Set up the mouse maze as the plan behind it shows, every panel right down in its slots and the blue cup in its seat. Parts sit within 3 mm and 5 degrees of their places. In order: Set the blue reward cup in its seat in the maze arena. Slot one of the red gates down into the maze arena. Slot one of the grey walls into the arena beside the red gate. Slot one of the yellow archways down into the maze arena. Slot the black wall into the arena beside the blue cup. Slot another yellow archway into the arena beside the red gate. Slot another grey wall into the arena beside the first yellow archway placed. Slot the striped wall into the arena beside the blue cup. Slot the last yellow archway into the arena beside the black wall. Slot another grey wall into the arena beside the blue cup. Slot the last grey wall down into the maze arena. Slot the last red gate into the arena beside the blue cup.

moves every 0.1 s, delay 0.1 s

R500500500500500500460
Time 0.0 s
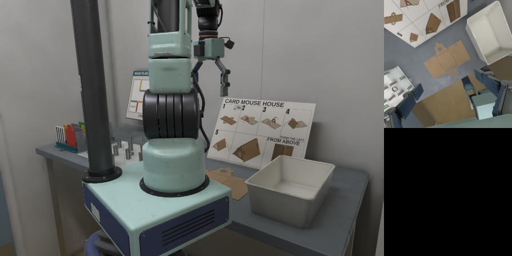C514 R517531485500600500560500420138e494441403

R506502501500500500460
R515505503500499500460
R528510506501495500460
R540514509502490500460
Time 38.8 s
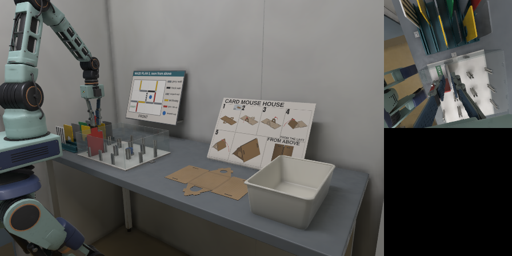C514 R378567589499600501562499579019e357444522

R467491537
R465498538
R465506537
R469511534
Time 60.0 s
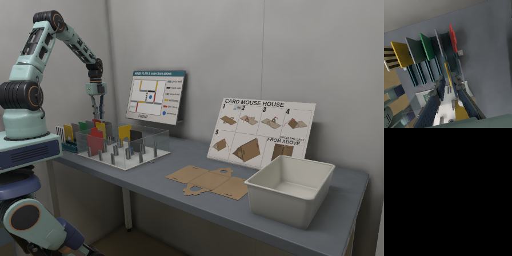C514 R372572627499600500562500579019e356460552

hold
R500501500
R500507500
R500515500
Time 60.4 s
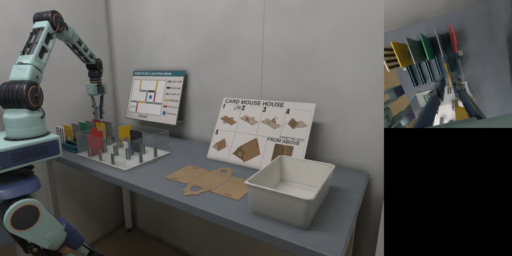C514 R372574627499600500562500579019e356460552

R501523500
R501525500
R500522500
R500516500
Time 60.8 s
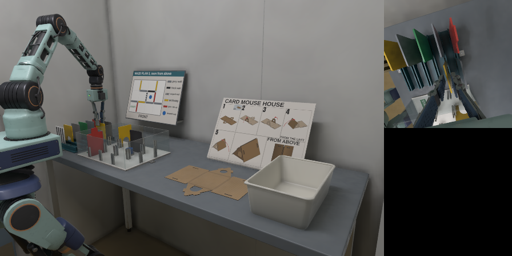C514 R373584628499600500562500579019e357464556

R500507500
hold
R500500500
R500500500500500500481
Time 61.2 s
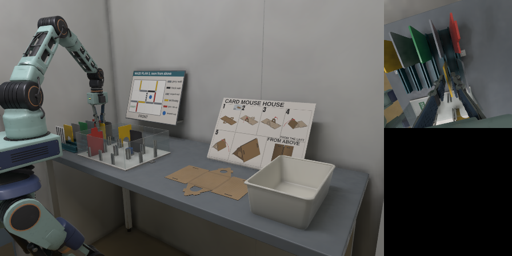C514 R373585627499600500562500579019e358464557

hold
hold
hold
hold
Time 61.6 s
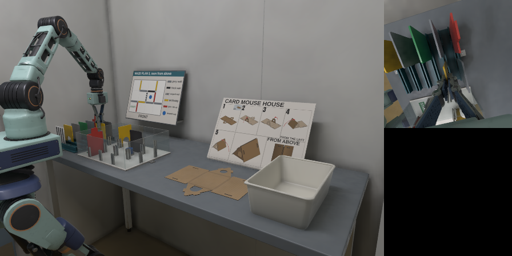C514 R373585627499600500562500579003e358464557

hold
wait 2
R500490500
R500477501
R500462500
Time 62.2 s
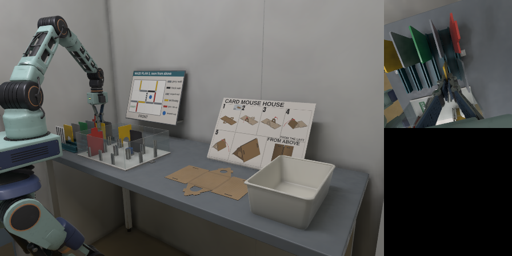C514 R373582628499600500562500579003e357463555

R500452500
R500447500
R501447499
R504450491e495486480
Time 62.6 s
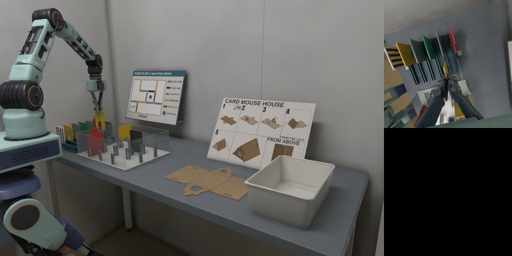C514 R373558627499600501562500579003e357456547

R509455481
R515471467
R522487455
R524497451
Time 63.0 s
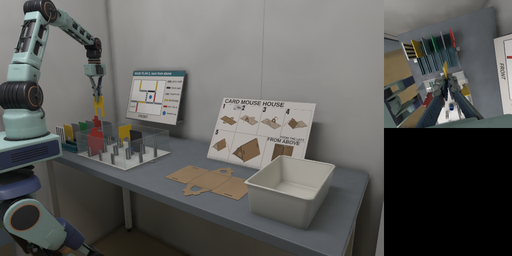C514 R378545617499600501562500579003e356448533

R524499450
R524500450
R524500450
R524500450
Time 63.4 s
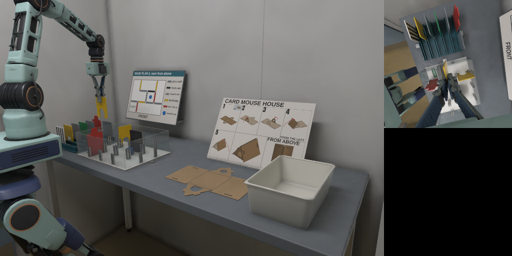C514 R389545595499600501562500579003e357442518

R524501450
R523507453500500500500
R519514459
R513519472
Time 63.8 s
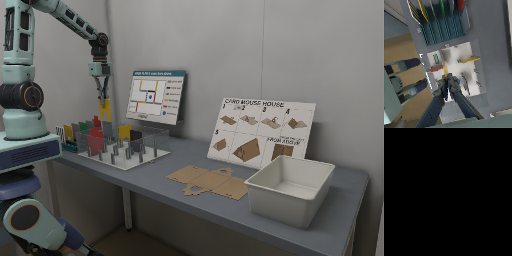C514 R400548572499600502562499579003e356440506

R506518488
R502511497
hold
hold
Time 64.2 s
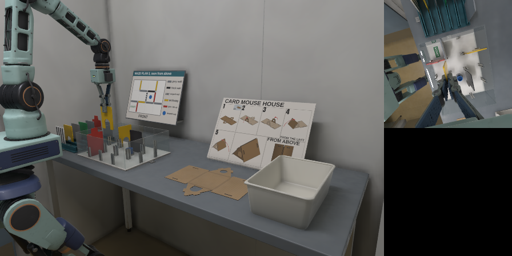C514 R402553569499600501562500579003e357440507

hold
hold
R500500500
R500503500
R500506500
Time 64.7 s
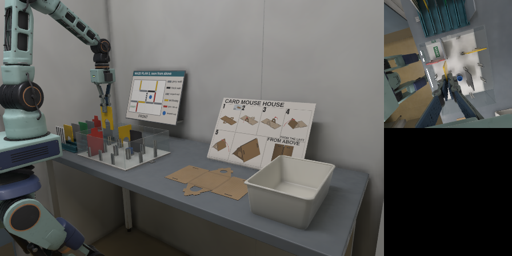C514 R401554569499600501562500579003e357440507

R500513501
R500523500
R500530500
R500533500
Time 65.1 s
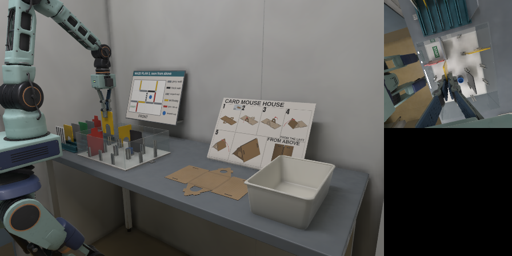C514 R402562569499600501562500579003e359441512

R500530500
R500522500
R500517499
R500516499
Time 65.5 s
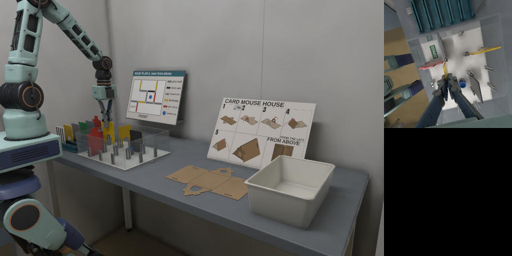C514 R402573569499600501562500579003e362443519

R500520500
R500524500
R500523500
R500515500
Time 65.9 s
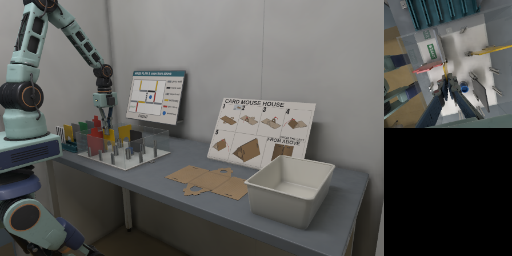C514 R402584569499600501562500579003e366446525

R500507500
hold
R500501500
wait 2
R500501500500500500513
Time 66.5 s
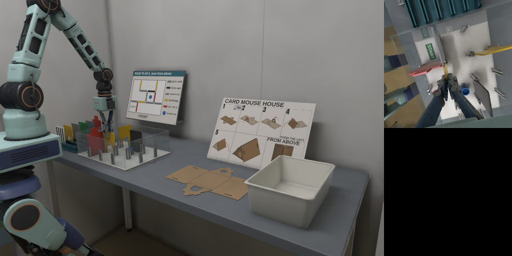C514 R402584569499600501562500579003e366446526

hold
hold
hold
hold
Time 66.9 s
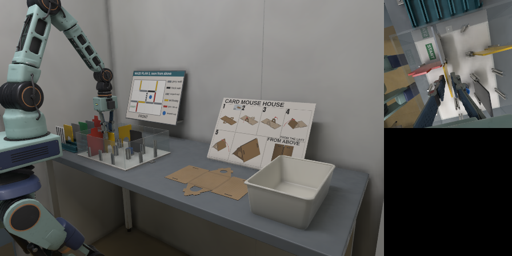C514 R402585569499600501562500579019e366447527

hold
hold
R500490500
R500478500
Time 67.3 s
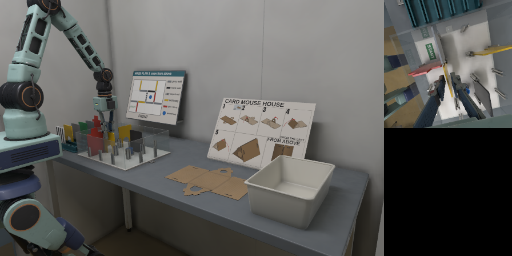C514 R401584569499600501562500579019e366446526

R499465504
R496460512
R492467527
R488479540e494503514
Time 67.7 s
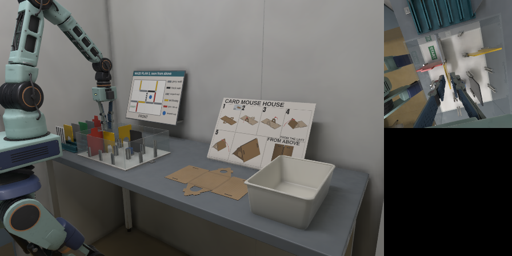C514 R400569573500600502562499579019e361443518

R485491548
R483498550
R484500550
R484500550500500500500
